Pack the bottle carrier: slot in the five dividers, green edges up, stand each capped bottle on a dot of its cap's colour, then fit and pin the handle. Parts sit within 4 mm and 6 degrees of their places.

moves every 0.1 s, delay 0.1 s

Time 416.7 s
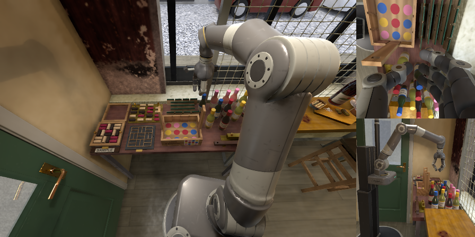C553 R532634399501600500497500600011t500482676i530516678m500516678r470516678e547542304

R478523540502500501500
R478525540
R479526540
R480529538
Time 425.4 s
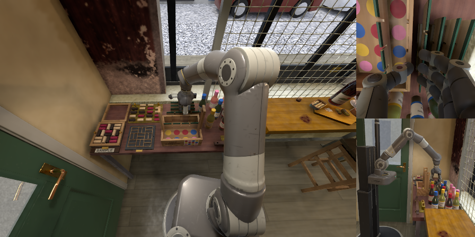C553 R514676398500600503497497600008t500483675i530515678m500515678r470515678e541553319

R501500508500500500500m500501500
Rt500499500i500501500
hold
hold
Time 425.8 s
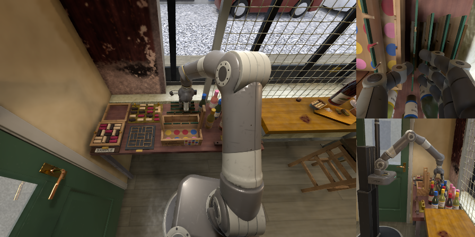C553 R514676401500600502497498600010t500483676i530516678m500516678r470516678e541554320

R500505500
R500510500
R500518500
R500522501
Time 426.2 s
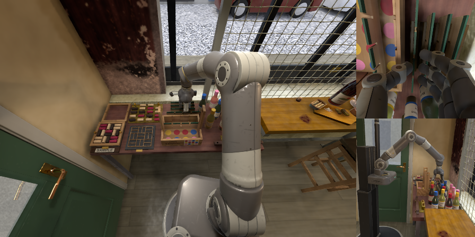C553 R514679401500600502497498600010t500482676i530516678m500516678r470516678e541556322

R500518502
R500512503t500504500i500496500m500496500r500496500
R500506502i500496500r500496500
Rt500504500i500497501m500497501r500497501
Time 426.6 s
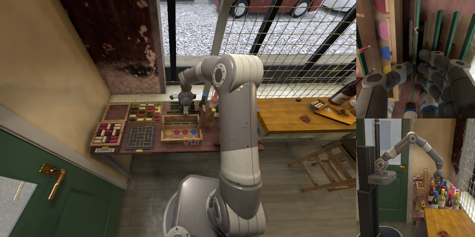C553 R514685402500600503497497600005t500484676i530512677m500512677r470512677e540558325

Rt500504500i500497501m500497501r500497501
Rt500501500i500502501m500502501r500502501
Rt500513494i500495497m500495497r500495497
Rt500526486i500488494m500488494r500488494
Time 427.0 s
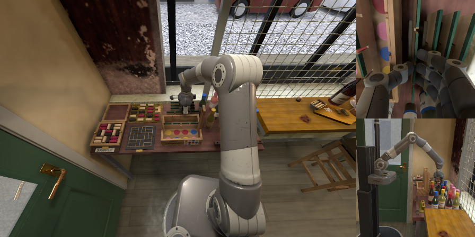C553 R514685402500600503497497600000t500486676i530510678m500509677r470509678e540558325

Rt500534479i500483491m500483491r500483491
Ri500484492m500484492
R500501500i500483492m500483492r500483492
R500496500
R500489500t500532481
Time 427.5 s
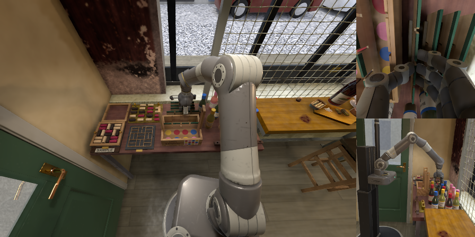C553 R514685402500600502497498600000t500488675i530509677m500509677r470508677e540558324

R500475500
R500463500
R500453499e506484483
R500447498
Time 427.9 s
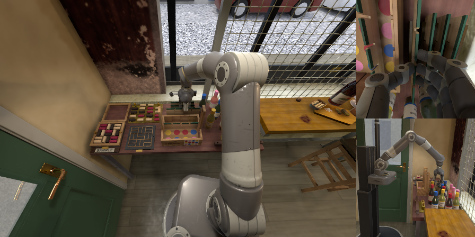C553 R514673402500600502497498600000t500488675i530509677m500509677r470508677e542552318

R501445496
R500445493
R499447488500500500500
R499448484
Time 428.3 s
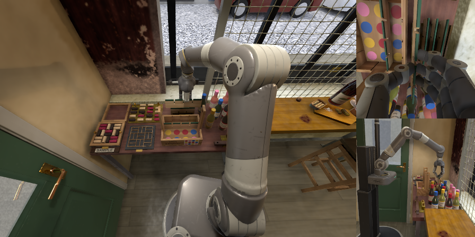C553 R514648399500600503497497600000t500488675i530509677m500509677r470508677e542543307

R498451478501500499500
R497454472
R497458465501500499500
R497461461502500499500
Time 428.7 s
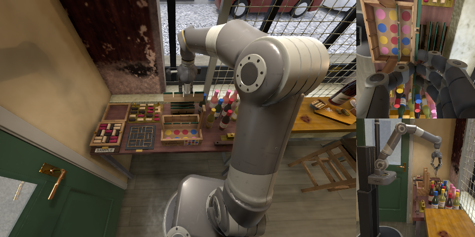C553 R513627389500600505497495600000t500488675i530509677m500509677r470508677e542534290

R496466457502500498500
R496473455502501498500
R496485457
R497498462501500499500
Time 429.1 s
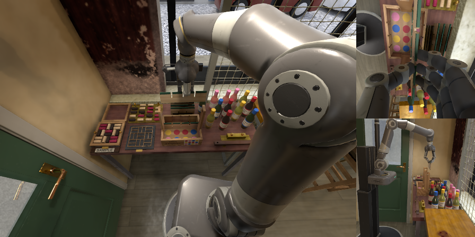C553 R511613370503599510497490599000t500488675i530509677m500509677r470508677e542528269

R498518475
R499534487
R499542497
R500543500500500500500
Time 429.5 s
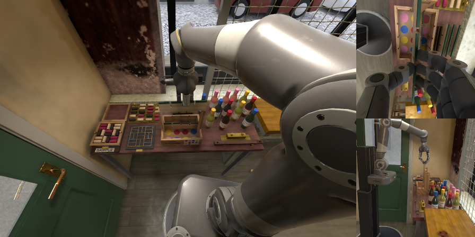C553 R511623360503599510497490599000t500488675i530509677m500509677r470508677e542527265

R500543499
R500543499
R500543501
R501543501
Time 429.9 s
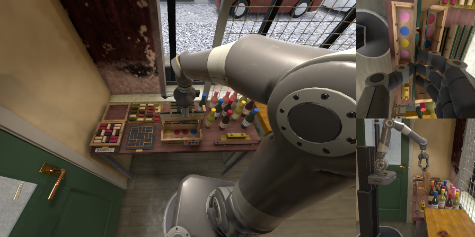C553 R510643360504599510497490599000t500488675i530509677m500509677r470508677e541529273

R501541499
R500536499
R500526500
R500516500
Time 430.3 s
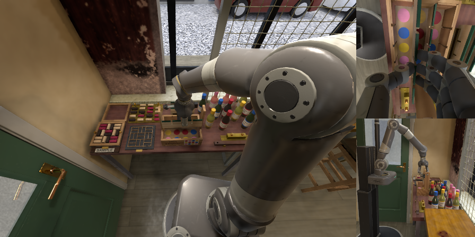C553 R510660360503599510497490599000t500488675i530509677m500509677r470508677e540531282

R500507499
hold
hold
hold
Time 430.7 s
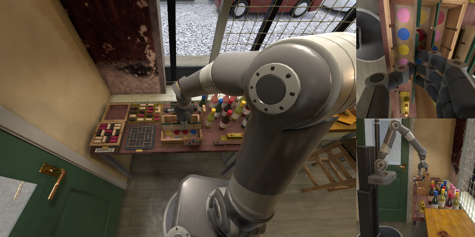C553 R510663360503599511497489599000t500488675i530509677m500509677r470508677e540532283

R501503501501500500500
R500507501
R499507500501499500500
R499505500
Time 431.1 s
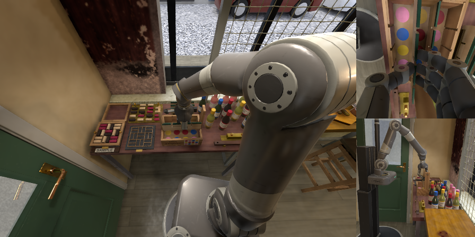C553 R510665360503599512496488599000t500488675i530509677m500509677r470508677e540532284

R499504499
R499505500
R500507500500500502500
R501509500500501503500
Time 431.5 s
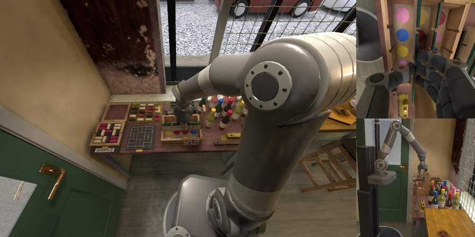C553 R510668360502599512496488599000t500488675i530509677m500509677r470508677e540533286

R502511500
R502515500500500501500
R501520500t500531482r500482491
R501524500
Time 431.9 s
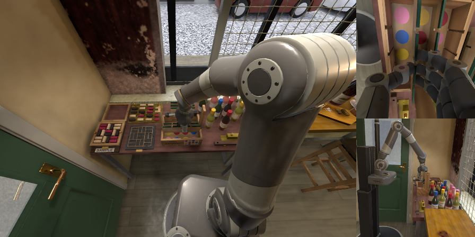C553 R511675360500599512497488599000t500488675i530509677m500509677r470508677e540534290

R501524500
R501522500
R500516500
R500511500
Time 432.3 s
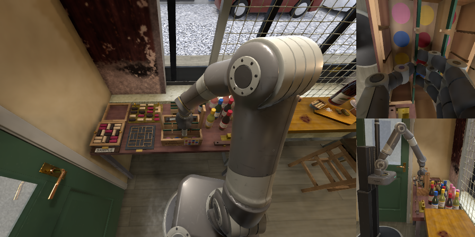C553 R511684360500599512497488599000t500488675i530509677m500509677r470508677e538538297

R501505500
hold
R500502500
hold
Rt500524488i500487494m500487494r500486494
Rt500508496i500495498m500495498r500495498
R500500500t500499500i500501500m500501500r500501500
R500496500t500498500i500502500m500502500r500502500
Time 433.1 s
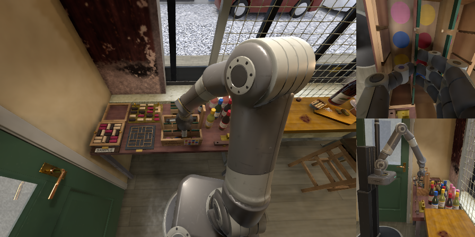C553 R511685360500599512497488599000t500486675i530510677m500509677r470509677e538538298

R500490500
R500481502
R500476507t500499500i500501500m500501500r500501500
R499480520499500500500i500502500m500503500r500503500
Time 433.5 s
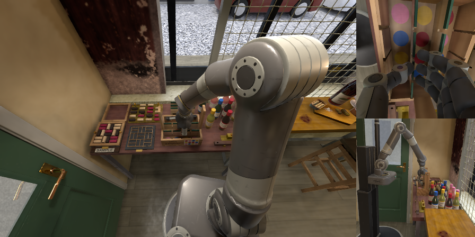C553 R511678362500599512497488599003t500485675i530511677m500511677r470511677e539536293

R497486534498500500500i500503501m500504501r500504501
R497492544497500500500t500498501i500504501r500504501
R497496549m500503501
R497499551498500500500
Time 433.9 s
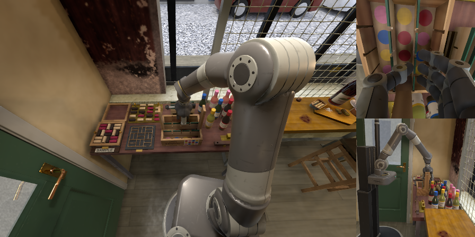C553 R509673379500600509497491600008t500483676i530515678m500515678r470515678e540541304

R496501552498500500500r500501500
R496502552498499500500t500499500r500501500
R496503550
R497502550499500500500
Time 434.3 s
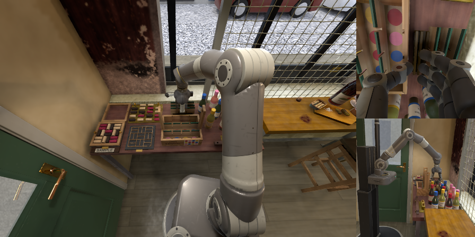C553 R508674402500600505496495600010t500482676i530515678m500516678r470516678e538554320

R497502549498500501500
R497503545
R498502536500500500500
R498500524
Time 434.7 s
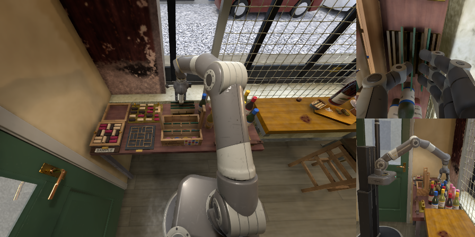C553 R507675421500600501496499600010t500482676i530515678m500516678r470516678e535570333

R498500514
R500500507
hold
R500500500500500500500
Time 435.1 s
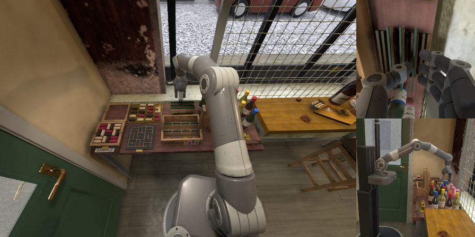C553 R506675425500600502496498600010t500482676i530515678m500516678r470516678e534573335

hold
hold
R500504500
R500510500
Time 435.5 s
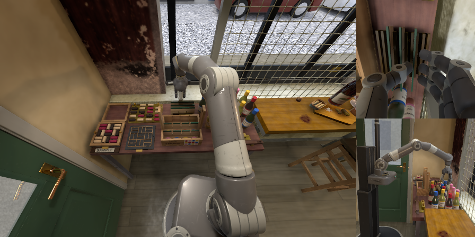C553 R506676426500600502496498600010t500482676i530515678m500516678r470516678e534574335

R500518500
R500522501
R500518502
R500512503t500504500i500497500m500496500r500496500
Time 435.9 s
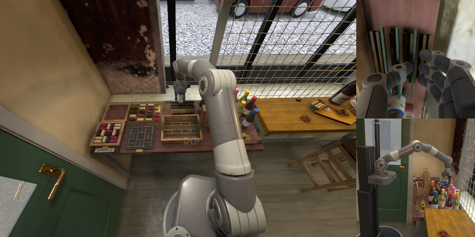C553 R506684426500600501496499600010t500482676i530515678m500516678r470516678e534578337

R500505502t500505500i500496500r500495500
Rt500505500i500496500m500495500
Rt500499500i500496500m500495500r500495500
R500500500t500499500i500496500m500495500r500495500
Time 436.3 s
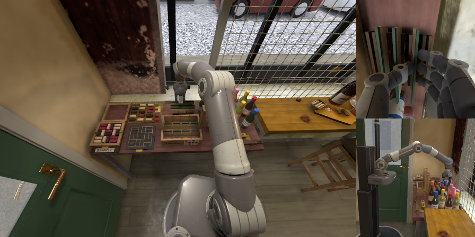C553 R506686426500600502496498600003t500485676i530511678m500511678r470511678e534579338

Ri500496500m500496500
Rt500509497i500498499m500498499r500498499
Rt500523490i500492496m500492496r500492496
Rt500534481i500485492m500485492r500485492
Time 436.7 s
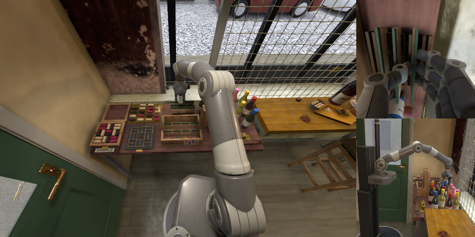C553 R506686426500600502496498600000t500486676i530509678m500509678r470508678e534579338

R500499500t500535479i500482491m500482491r500482491
R500495500i500481491m500481491r500481491e504498500
R500488500
R501478500
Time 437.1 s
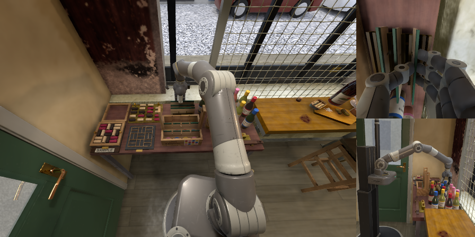C553 R506684426500600502496498600000t500488675i530509677m500508678r470508678e535578338

R500469499500501500500
R500459495500504500500
R501456489500508500500
R502462479501516499500
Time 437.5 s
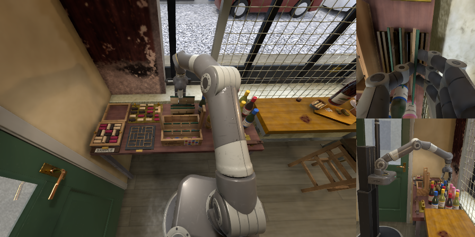C553 R506667424500600503503498600000t500488675i530509677m500508678r470508678e535569332

R502472469501524499500
R503481464501528499500
R504488463501529498500
R504494463500529498500
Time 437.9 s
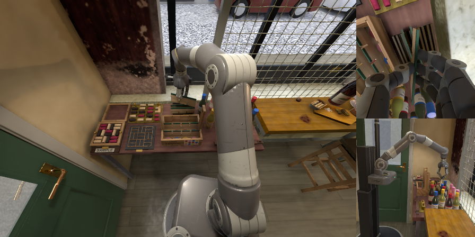C553 R508658409503600504542495591000t500488675i530509677m500508678r470508678e534553319

R505496464500528498500
R506497464500528498500
R507498464500529498500
R508500465500529498500
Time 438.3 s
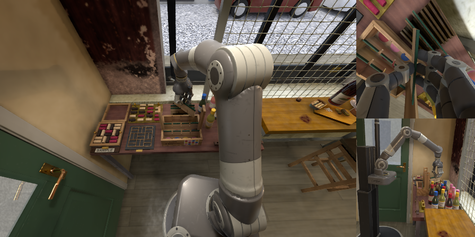C553 R510657393507600503577492564000t500488675i530509677m500508678r470508678e532544306

R510501465499529498500
R512503466499529498500
R515505468499528497500
R518508474499525498500
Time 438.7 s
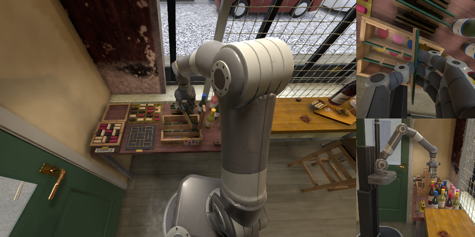C553 R516658378511599499596490524000t500488675i530509677m500508678r470508678e531538297

R517511480499521498500
R512512489499513499500
R505510496499505500500
R501506499
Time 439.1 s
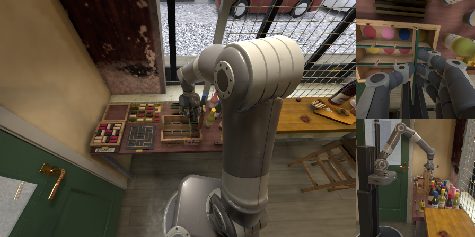C553 R521663372511599496599489503000t500488675i530509677m500508678r470508678e532538296

R500502500500500499500
hold
R500500500500500500500
hold
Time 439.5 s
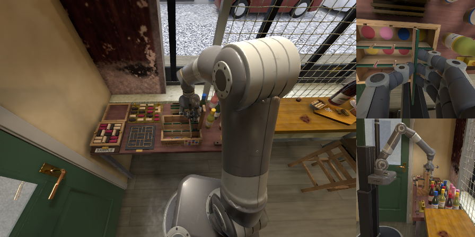C553 R521663372512599496599488503000t500488675i530509677m500508678r470508678e532538296

R502503500500500499500
R502507500500499498500
R501508500
R500506501
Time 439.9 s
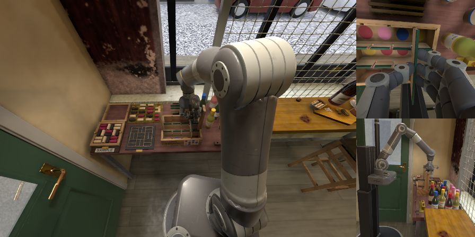C553 R522666372514599495599487504000t500488675i530509677m500508678r470508678e531539298

R500504502
R500504502501500500500
R500506500503500500500
R500509498504500499500
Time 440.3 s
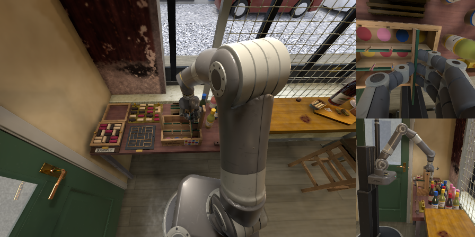C553 R521668373514599498599486504000t500488675i530509677m500508678r470508678e530539298

R500513498503500499500
R501516499
R501522499
R501528499
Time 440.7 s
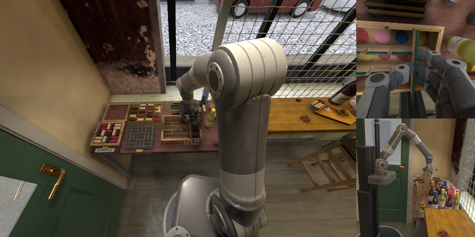C553 R521675372515599500599485503000t500488675i530509677m500508678r470508678e529541300

R501528500
R501524500
R501518499
R501513499t500533480m500480490r500481490
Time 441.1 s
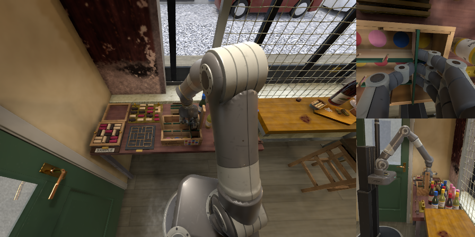C553 R522684372515599500599485503000t500488675i530509677m500508678r470508678e527544305

hold
R500503500
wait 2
Rt500517492i500490496m500490496r500490496
R501500500t500500501i500499500m500499500r500499500
R500496500t500499500i500501500m500501500r500501500
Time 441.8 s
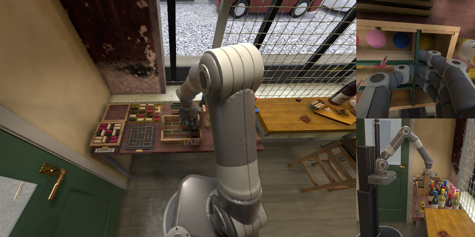C553 R522686372514599500599486503000t500487675i530509678m500509678r470508678e526545306

R500490500500500500500t500498500i500503500m500503500r500503500
R498480502500497500500t500498499i500503499m500503499r500503499
R496474506500493501500t500502499i500499499m500499499r500499499
R490478514500484501500t500498500i500503500m500504500r500504500
